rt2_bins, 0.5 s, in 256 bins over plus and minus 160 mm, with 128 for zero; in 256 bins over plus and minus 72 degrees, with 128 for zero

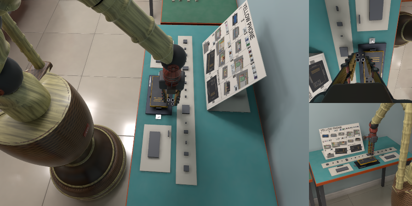R 566 165 74, 0 7 -100, -99 -12 0, 33. Base. Camera 612 -294 835, -13 49 -86, 98 19 -3

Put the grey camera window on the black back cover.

0 95 210 125 120 127 129 202 128 128 128
